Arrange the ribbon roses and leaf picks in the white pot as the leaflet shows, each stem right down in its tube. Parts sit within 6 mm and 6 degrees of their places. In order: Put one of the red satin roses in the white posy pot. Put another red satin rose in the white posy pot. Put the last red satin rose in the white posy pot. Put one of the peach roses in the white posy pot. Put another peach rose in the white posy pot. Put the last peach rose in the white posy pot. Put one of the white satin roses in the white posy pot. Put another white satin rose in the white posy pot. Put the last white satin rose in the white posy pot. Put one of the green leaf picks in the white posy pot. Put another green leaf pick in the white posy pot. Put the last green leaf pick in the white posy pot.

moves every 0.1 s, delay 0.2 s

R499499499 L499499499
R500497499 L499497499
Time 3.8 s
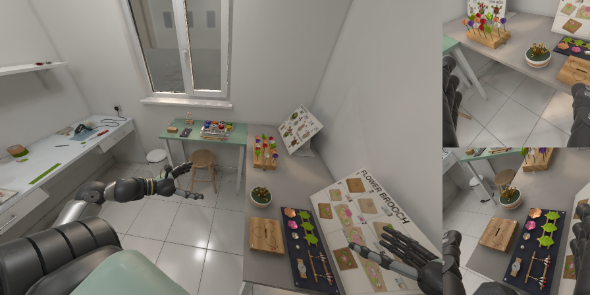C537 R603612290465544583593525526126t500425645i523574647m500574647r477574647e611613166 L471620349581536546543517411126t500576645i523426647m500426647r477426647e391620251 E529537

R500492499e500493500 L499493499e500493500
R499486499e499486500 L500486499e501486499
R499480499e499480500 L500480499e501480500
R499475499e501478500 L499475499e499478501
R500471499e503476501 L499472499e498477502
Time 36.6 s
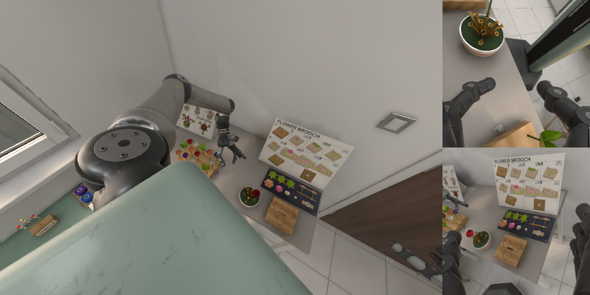C552 R618606254495544590597525493126t500425645i523574647m500574647r477574647e583607134 L507668355515568428421464450047t500533645i523402634m500468646r477398629e462569362 E549552

L460498532516476514500i500497497
L460499532517475513500i500497497
L460500532517475511500
L460500532516474509500
L458501533516474507500
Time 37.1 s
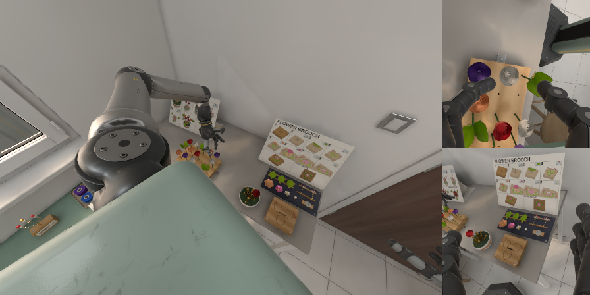C552 R618606254495544590597525493126t500425645i523574647m500574647r477574647e584607134 L485668374518591462462470412048t500533645i523400632m500468646r477398629e432561357 E549552

L456503534516473505500i500496496
L455505535516473503500
L455506535515476502500
L457508533513479500500
L462511530511482499500
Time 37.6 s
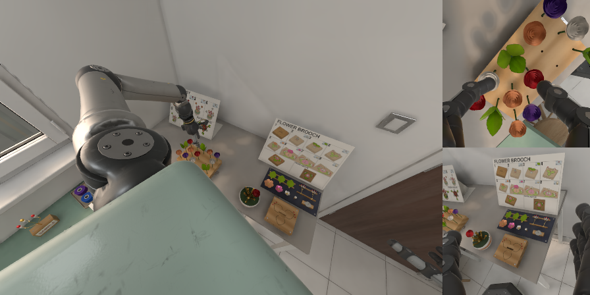C552 R618606254495544590597525493126t500425645i523574647m500574647r477574647e584607134 L462670395518598499512496401048t500533645i523400631m500468646r477398629e414556347 E549552

L471512523508488499500
L482512514504495500500
L491510506
hold
hold
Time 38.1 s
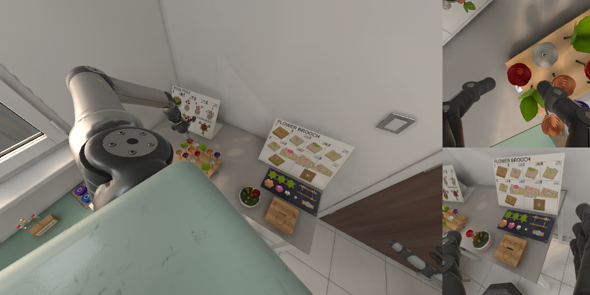C552 R618606254495544590597524493126t500425645i523574647m500574647r477574647e584607134 L446677408516597516535510407048t500533645i523400631m500468646r477398629e410555344 E549552

hold
hold
hold
hold
L501499499
hold
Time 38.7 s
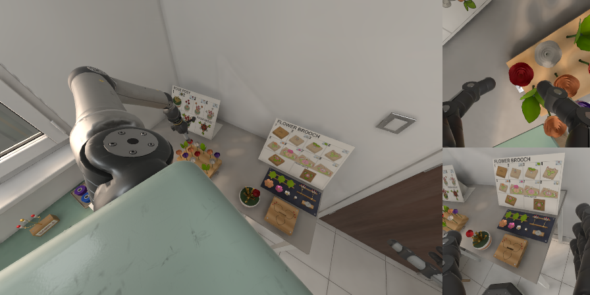C552 R618606254495544590597524493126t500425645i523574647m500574647r477574647e584607134 L446677408516597516534510407048t500533645i523400631m500468646r477398629e411556345 E549552

hold
hold
L501506497502500501500
L502515496503500501500
L502519496503500501500
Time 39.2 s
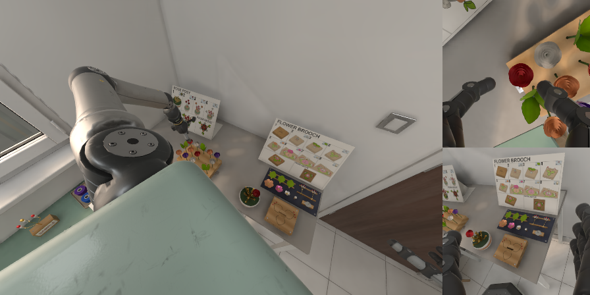C552 R618606254495544590597525493126t500425645i523574647m500574647r477574647e584607134 L446678408516597517534510407048t500533645i523400631m500468646r477398629e411556345 E549552

L500519498502500501500t500498500i500498498m500502500
L500517499t500495500m500505500
L499513499t500492500m500508500
L500507499501500500500t500489500m500511500
L499502499t500497499m500504499
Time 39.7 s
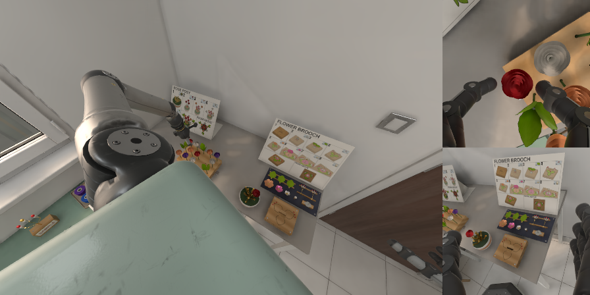C552 R618606254495544590597525493126t500425645i523574647m500574647r477574647e584607134 L447688407514597520534514407043t500531645i523400632m500471647r477398629e414559347 E549552

Lt500494499i500499499m500509498r500504503
Lt500492497i500502502m500514495r500506505
Lt500490497i500505504m500516495r500506505
Lt500489497i500506505r500506505
L500497499i500506504r500506505
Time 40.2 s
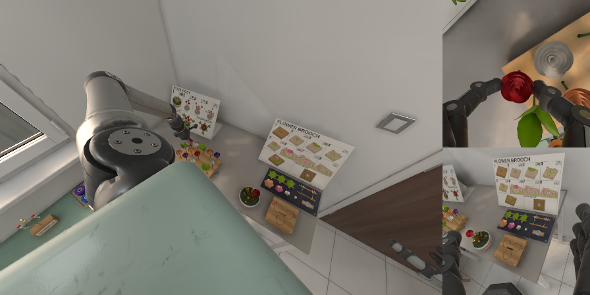C552 R618606254495544590597524493126t500425645i523574647m500574647r477574647e584607134 L447689407514597520534514407031t500526645i523402633m500477646r477401632e416560348 E549552

L500490498i500505504r500507505
L500481498m500515495r500507504
L500471498
L502464498r500505503
L508457498r500507504
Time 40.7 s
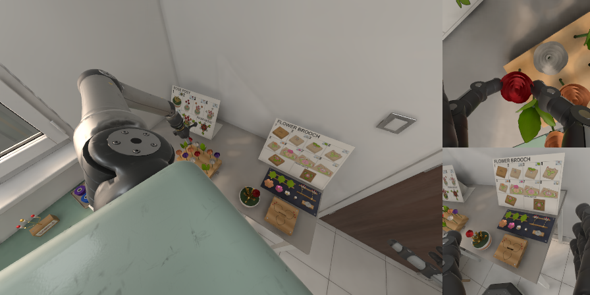C552 R618606254495544590597525493126t500425645i523574647m500574647r477574647e584607134 L447684407514597520534515407030t500525644i523411640m500477646r477412640e413559346 E549552

L516451498501500501500e486491488
L528452494501501502500i500501501e491495492
L538455489500504502500e499498498
L545465480498511503500r500502501e508500506
L549476472496519505500e515503513
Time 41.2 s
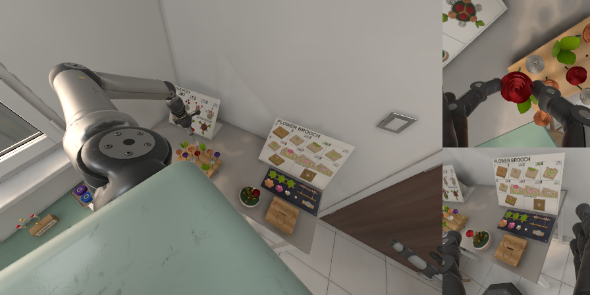C552 R618605254495544590597525493126t500425645i523574647m500574647r477574647e585607135 L454662406513597522534516407030t500525644i523410640m500477646r477419644e406552340 E549552

L548485467495523505500
L547491463494523504500
L545496460493523503500
L544499458493523502500
L543502457493523501500
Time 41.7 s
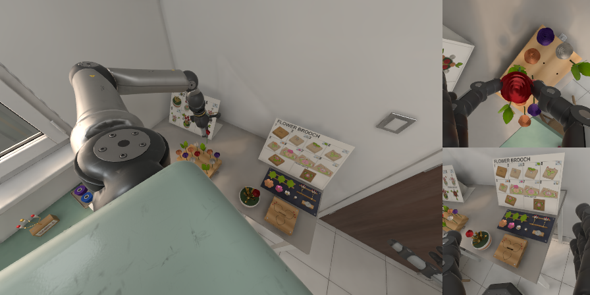C552 R618606254495544590597525493126t500425645i523574647m500574647r477574647e584607134 L482650389512599509496510401030t500525644i523413641m500477646r477420645e412554346 E549552

L544503456494522501500e532504519
L544504455494522500500
L544503457494521499500
L542506456493521499500
L542506458494520498500
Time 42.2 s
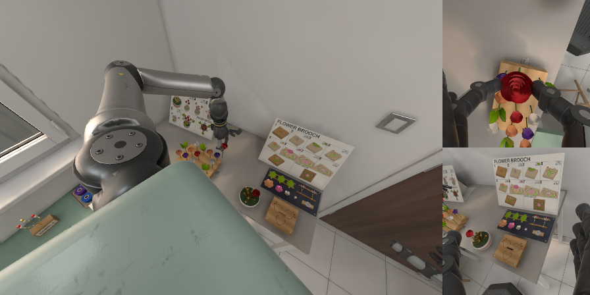C552 R618606254495544590597524493126t500425645i523574647m500574647r477574647e584607134 L503652368511599495459500409030t500525644i523413641m500477646r477420645e428557356 E549552

L542506458494519497500
L543507458494518497500e546509509
L543509459495517497500e546510506
L542509461496515496500e546511503
L536512466497509497500
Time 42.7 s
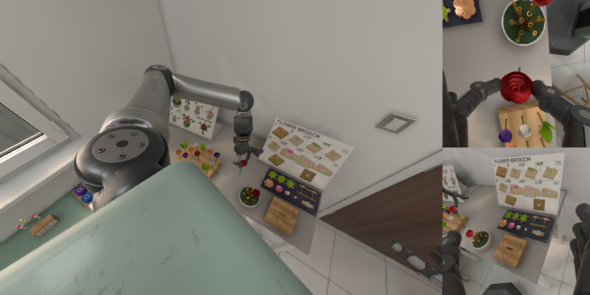C552 R618606254495544590597525493126t500425645i523574647m500574647r477574647e584607134 L529656342509597478426492433030t500525644i523413641m500477646r477420645e451562362 E549552

L527514473
L515515483
L503513492500500500500
L498508497
L498502500
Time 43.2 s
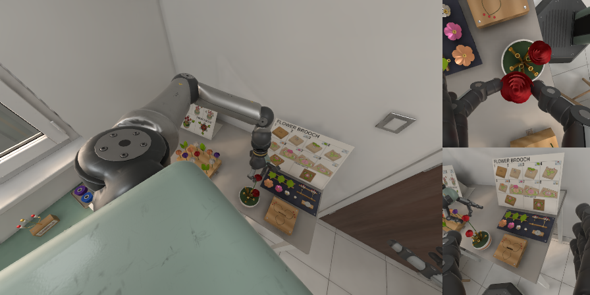C552 R618606254495544590597525493126t500425645i523574647m500574647r477574647e583607135 L543663329509596474419492442030t500525644i523413641m500477646r477420645e469569362 E549552

hold
hold
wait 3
L498500500
hold
hold
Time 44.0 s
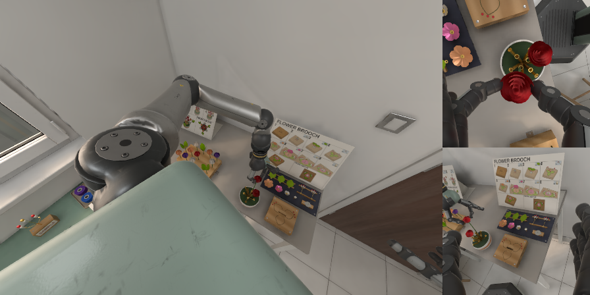C552 R618606254495544590597525493126t500425645i523574647m500574647r477574647e583607134 L544665328508596474419492443030t500525644i523413641m500477646r477420645e470570362 E549552

L499499500
hold
L499501500
L498505501499499501500
L497507500
L498507499499500501500
L498507499
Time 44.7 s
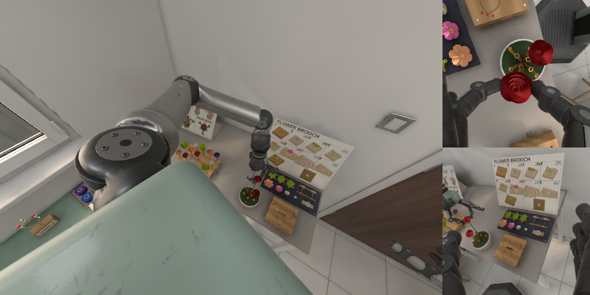C552 R618606254495544590597525493126t500425645i523574647m500574647r477574647e583607135 L543666328508596473419491442030t500525644i523413641m500477646r477420645e470570362 E549552

L498508498
L498509497
L497511497
L497512498
L498511498
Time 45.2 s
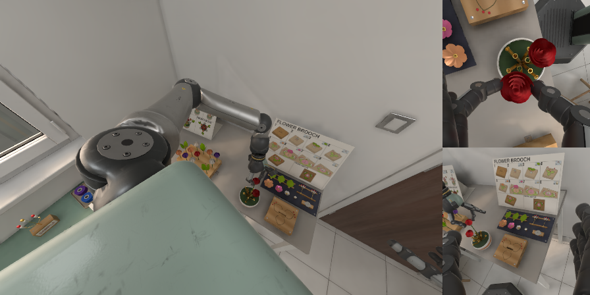C552 R618606254495544590597525493126t500425645i523574647m500574647r477574647e583607134 L542671328507596472419489442030t500525644i523413641m500477646r477420645e471573361 E549552

L498508498
L498507499
L498505499
hold
hold
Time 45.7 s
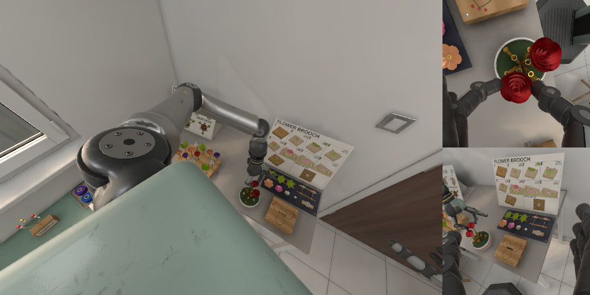C552 R618606254495544590597525493126t500425645i523574647m500574647r477574647e583607134 L542677327507596472419489442030t500525644i523413641m500477646r477420645e471576360 E549552

hold
L499499500
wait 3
Lt500494499m500509498
Lt500499500i500499500m500502500
Lt500501500m500499500
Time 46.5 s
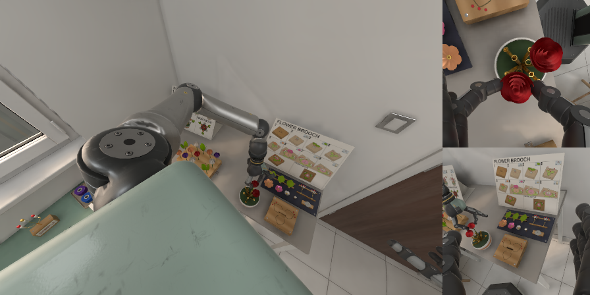C552 R618606254495544590597525493126t500425645i523574647m500574647r477574647e583607134 L542677327507596472419489442030t500525644i523413641m500477646r477420645e471576360 E549552

hold
Lt500501500
Lt500501500i500501501m500499500
Lt500504500i500500501m500496500
Lt500506500i500494496m500494500r500490494
Lt500505500i500490492r500486492
Lt500503500i500492494r500486492
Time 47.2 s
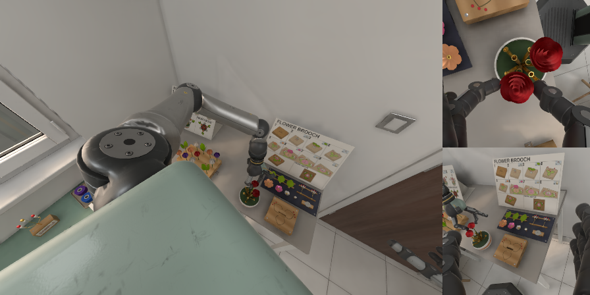C552 R618606254495544590597525493126t500425645i523574647m500574647r477574647e583607134 L542677327507596472419489442036t500528645i523412641m500474646r477420645e471576360 E549552

L499497500t500501500r500487491
L500490501i500490491
L497482505501499500500t500502500m500499500
L488477512501497500500r500496496
L476478519502494501500i500493494r500497497
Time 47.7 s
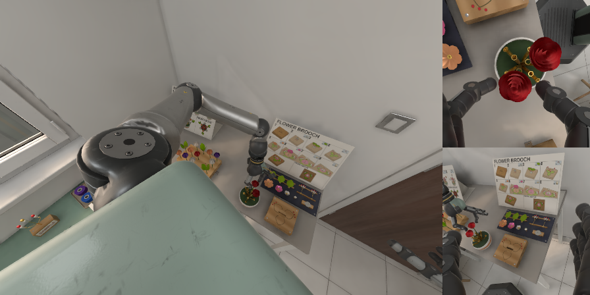C552 R618606254495544590597525493126t500425645i523574647m500574647r477574647e583607134 L542675327507596472419489442045t500532645i523406636m500469646r477402633e471575361 E549552

L462483526503489501500i500493494r500497497
L453489531505483502500i500496496
L447493533506479502500
L448496532506478501500e445485490
L447499532506477501500e446485486
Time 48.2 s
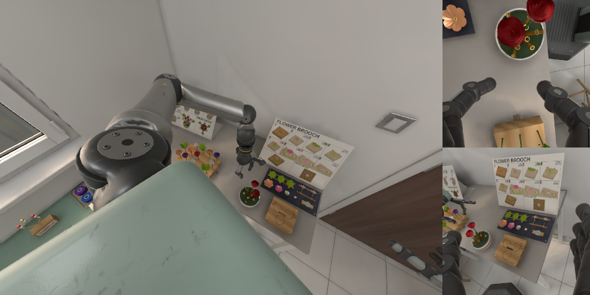C552 R618606254495544590597525493126t500425645i523574647m500574647r477574647e583607134 L527666339509597479430492429047t500534645i523397629m500469646r477401632e452568362 E549552

L447501532506475500500e449483483
L447502532507474499500
L449502530507476498500
L447505530506476497500
L447507531505476497500
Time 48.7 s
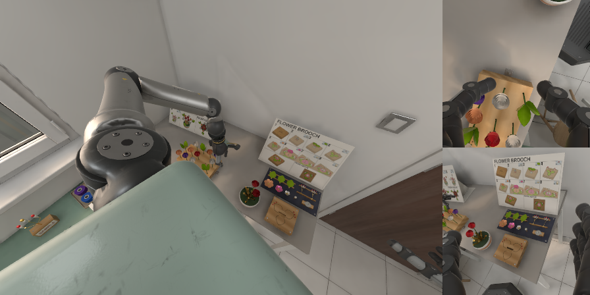C552 R618606254495544590597525493126t500425645i523574647m500574647r477574647e584607134 L500665357515599497469501405047t500534645i523397629m500469646r477401632e423559353 E549552

L449509531505478496500
L451511530505481496500
L455514527504484496500
L466515520502489497500
L477515513502494498500
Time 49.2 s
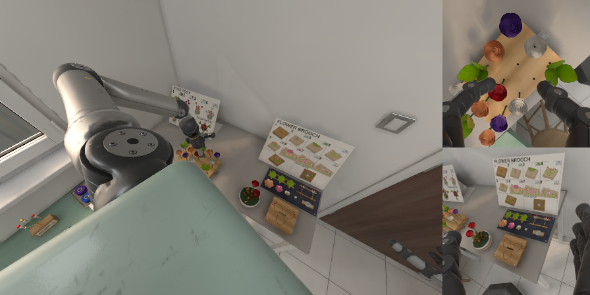C552 R618606254495544590597525493126t500425645i523574647m500574647r477574647e584607135 L472670375518597513511511401047t500534645i523397629m500469646r477401632e405552340 E549552

L488512506
L496506501
L500500500500500500500
hold
L500499499
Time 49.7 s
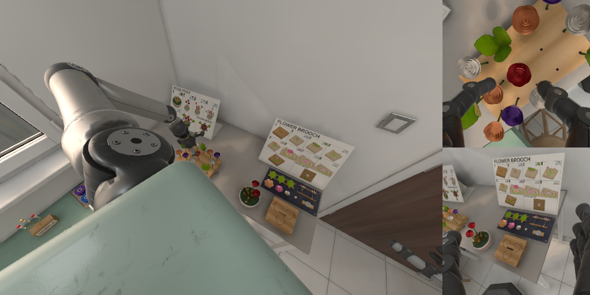C552 R618606254495544590597525493126t500425645i523574647m500574647r477574647e584607134 L461677381520596518521513403047t500534645i523397629m500469646r477401632e404551339 E549552

L500502499
L500510499
L500517500
L500521500
L500521500499500500500t500497500m500502500
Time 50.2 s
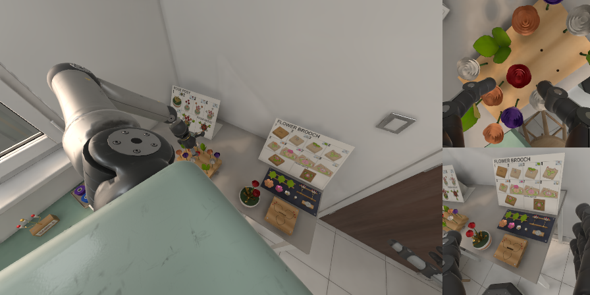C552 R618606254495544590597525493126t500425645i523574647m500574647r477574647e584607135 L461679382520596517521513403047t500534645i523397629m500469646r477401632e405552340 E549552

L500517500t500494500m500506500
L500512499t500491500m500509500
L499506499t500492500
L500501499t500496499i500501502m500505499r500497498
Lt500494498i500504503m500510497r500500499
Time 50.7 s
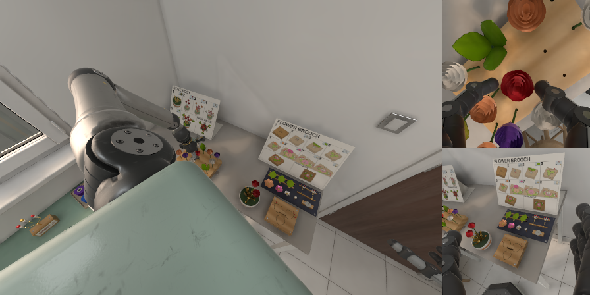C552 R618606254495544590597525493126t500425645i523574647m500574647r477574647e584607134 L461689382520597516521512403038t500529645i523397629m500473646r477401632e410557344 E549552

Lt500490497i500506505m500516495r500504503
Li500506505r500506505
Lt500489498i500506505r500506505
Lt500489497i500506505r500506505
Li500507505r500507505
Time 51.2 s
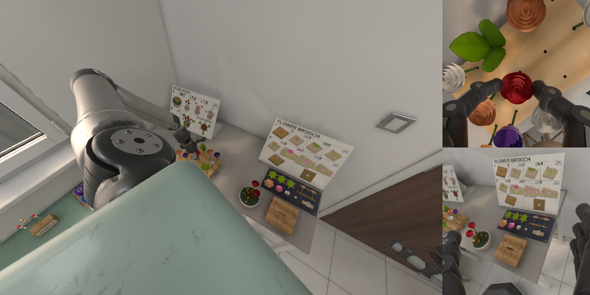C552 R618606254495544590597525493126t500425645i523574647m500574647r477574647e584607135 L462689382520597516521512403031t500526644i523402633m500477646r477403634e411557345 E549552

L500499498t500490497i500507504r500506504
Li500507504r500503502
Li500507504r500503502
Li500507504r500503502
Li500507504r500502501
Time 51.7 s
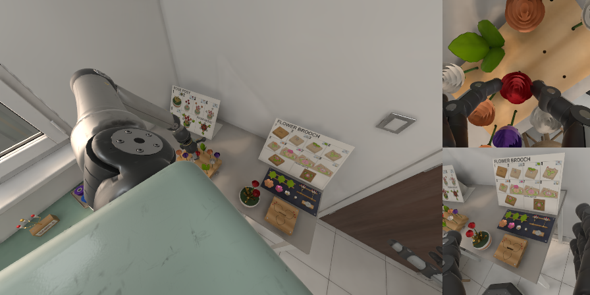C552 R618606254495544590597525493126t500425645i523574647m500574647r477574647e584607135 L462689382520597516521512403030t500525645i523412640m500477646r477411640e411557345 E549552

hold
L499491499
L499482498i500502501r500502501
L500472498
L500466497
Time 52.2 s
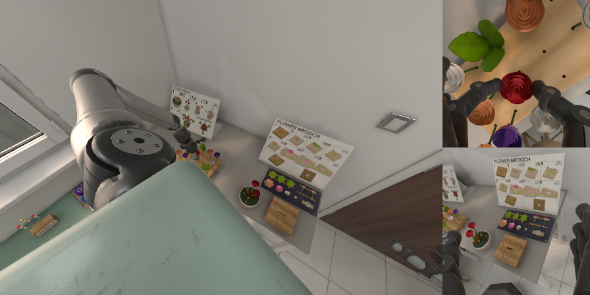C552 R618606254495544590597525493126t500425645i523574647m500574647r477574647e584607134 L461688382520597516521512403030t500525645i523421645m500477646r477414642e410557344 E549552

L505458494r500503501
L513452489
L523453482e486493486
L532459473500502500500i500501500m500515496r500504502
L540468466500507499500
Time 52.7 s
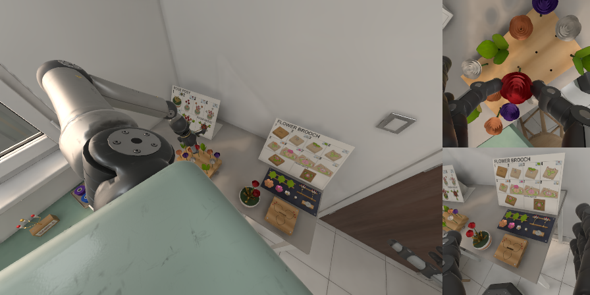C552 R618606254495544590597525493126t500425645i523574647m500574647r477574647e584607135 L463671380520597517521512403030t500525645i523421645m500477646r477417643e402548337 E549552

L542479461499512498500
L544486459499515497500
L544493458499517497500
L544499458499519496500
L545501457500520495500
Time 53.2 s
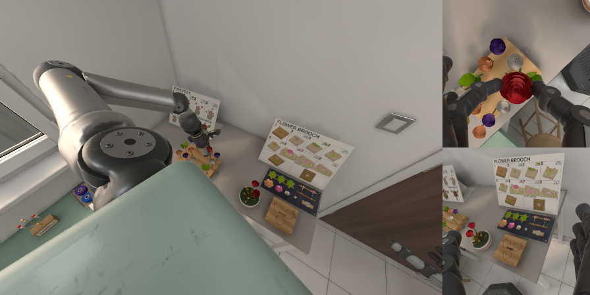C552 R618607254495544590597525493126t500425645i523574647m500574647r477574647e584607135 L485653362525596513506512401030t500525645i523423645m500477646r477421645e402550338 E549552

L544504457500519495500
L544507457500517495500
L544510460501515495500
L543512461501513495500
L538514466500508497500e544523519
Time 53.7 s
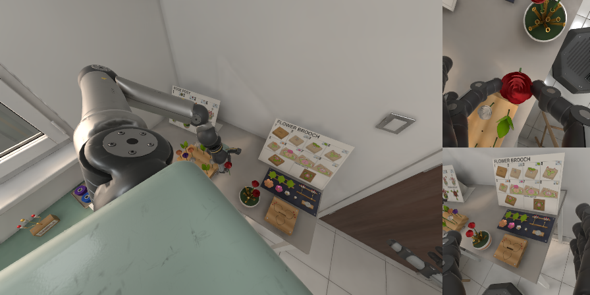C552 R618606254495544590597525493126t500425645i523574647m500574647r477574647e584607135 L508655341534594503476512404030t500525645i523423645m500477646r477422645e417557349 E549552

L531516472500503499500e544522515
L521516483500501499500e531517508
L510515491
L502509498
hold
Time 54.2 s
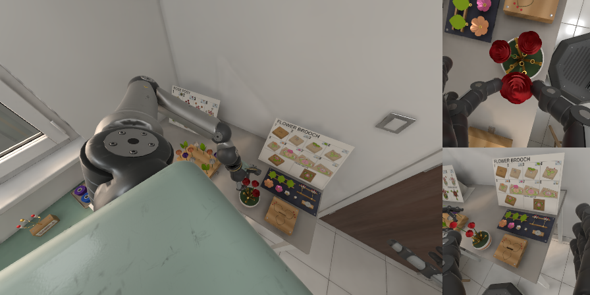C552 R618606254495544590597525493126t500425645i523574647m500574647r477574647e583607135 L529663322539592498461514409030t500525645i523423645m500477646r477422645e438569358 E549552

hold
hold
L500503499501500499500
L500507499502500499500
L500508499
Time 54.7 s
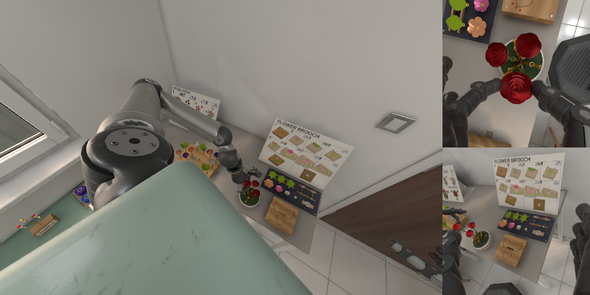C552 R618606254495544590597525493126t500425645i523574647m500574647r477574647e584607135 L530666322540592498461515409030t500525645i523423645m500477646r477422645e439571358 E549552

L500507499
L501507499500500499500
L501508499
L501510499
L501512500
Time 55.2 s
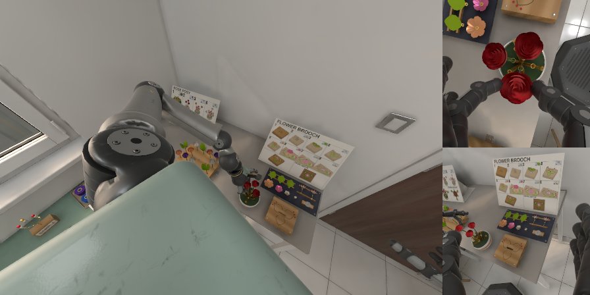C552 R618606254495544590597525493126t500425645i523574647m500574647r477574647e584607135 L530670321541591499461516409030t500525645i523423645m500477646r477422645e440573358 E549552

L502511500
L502509499
L501507499
L500506500
hold
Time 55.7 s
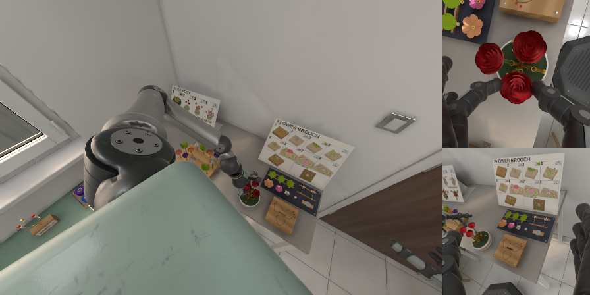C552 R618606254495544590597525493126t500425645i523574647m500574647r477574647e584607135 L532676321541591499461516409030t500525645i523423645m500477646r477422645e442576357 E549552

L499501499
hold
hold
Lt500493498m500511496
Lt500498499m500504499
Lt500501500m500499500
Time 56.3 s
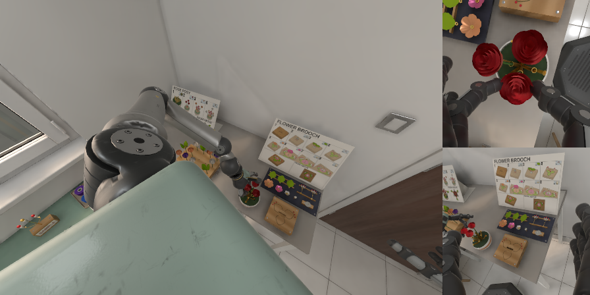C552 R618606254495544590597525493126t500425645i523574647m500574647r477574647e584607135 L532677321541591499461517409030t500525644i523423645m500477646r477422645e442577357 E549552

hold
Lt500501500
Lt500501500m500499500
Lt500503500m500497500
Lt500506500i500492496m500494500r500492496
Li500484491r500486492
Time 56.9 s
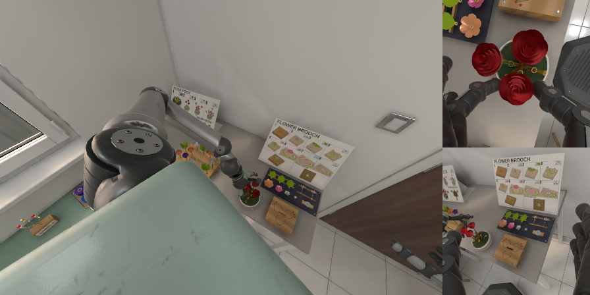C552 R618606254495544590597525493126t500425645i523574647m500574647r477574647e584607135 L532677321541591499461517409034t500527644i523423645m500475646r477422645e442577357 E549552

Lt500503500i500483490r500482488
L499498500i500485490r500485489
L497490500i500490492r500489492
L494482502t500502500i500493494m500498500
L485483514501499501500i500495496r500496497
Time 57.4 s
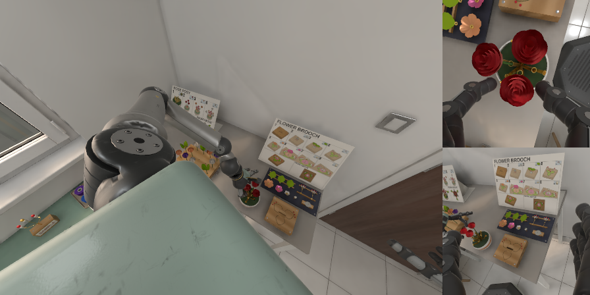C552 R618606254495544590597525493126t500425645i523574647m500574647r477574647e583607135 L532677321541591499461517409044t500532644i523404634m500470646r477403634e442577357 E549552

L476487527500498502500
L467493538500496503500
L462497546500495504500
L459500550500494505500
L459501551501493505500
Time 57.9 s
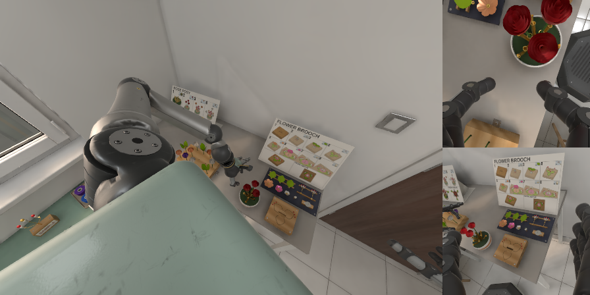C552 R618606254495544590597525493126t500425645i523574647m500574647r477574647e583607135 L522670332538592501464516408047t500533644i523397629m500468646r477398630e430568355 E549552

L460502551501493505500
L460504549501493505500
L460505551502493505500
L461506550502493505500
L463507546501494504500
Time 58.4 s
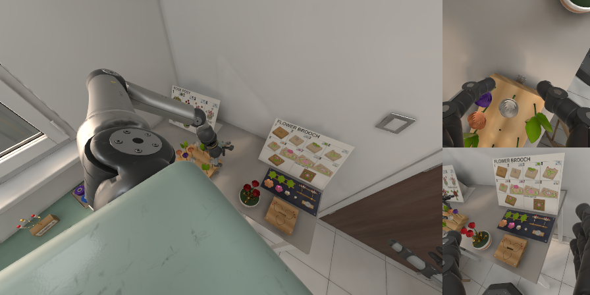C552 R618606254495544590597525493126t500425645i523574647m500574647r477574647e584607135 L498672363528596507475514404047t500533644i523397629m500468646r477398629e417560349 E549552

L467507541501495504500
L477507529
L486508517501499501500
L493505507
hold
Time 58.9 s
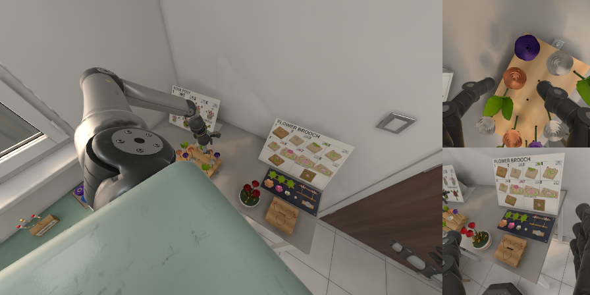C552 R618606254495544590597525493126t500425645i523574647m500574647r477574647e584607134 L482676384522597510482514403047t500533644i523397629m500468646r477398629e415558348 E549552

hold
hold
L500507500
L500516500500500501500
L500521500
L501520500t500499500m500501500
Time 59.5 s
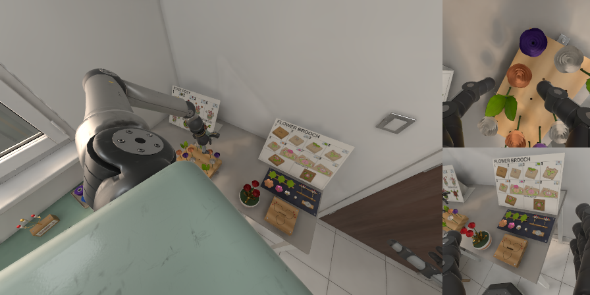C552 R618606254495544590597525493126t500425645i523574647m500574647r477574647e584607135 L481679386521597511482515403047t500533644i523397629m500468646r477398629e416559348 E549552

L500517499t500496500m500505500
L499514499t500492500m500508500
L499508499t500489500m500511500
L500502499t500499500m500503500
Lt500495499i500504503m500508498r500502501
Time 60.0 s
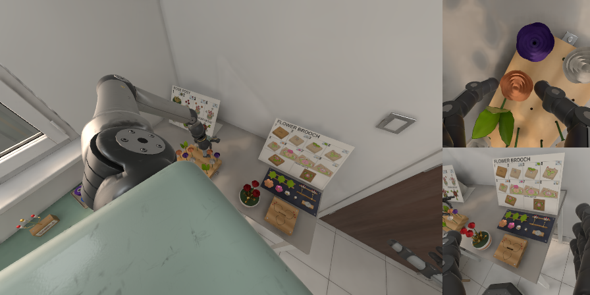C552 R618606254495544590597525493126t500425645i523574647m500574647r477574647e584607134 L481689386521597510482514403038t500529644i523397629m500473646r477398629e420564350 E549552

Lt500492498i500506505m500514496r500505504
Lt500490497i500506505m500515495r500506505
Lt500489497i500506505m500515495r500506505
L500498499i500506505r500506505
L500490499i500507505r500507505
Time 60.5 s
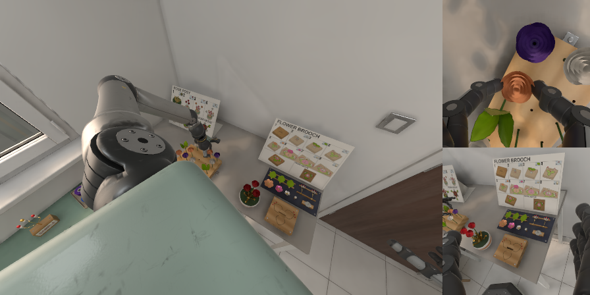C552 R618606254495544590597525493126t500425645i523574647m500574647r477574647e584607134 L481689386521597511482514403030t500526644i523403634m500478646r477402633e420565351 E549552

L500481498i500507504r500507505
L500472498i500506504r500506504
L503467498i500506504r500506503
L516465502497505499500i500507504
L530467507494511497500i500503502r500504502
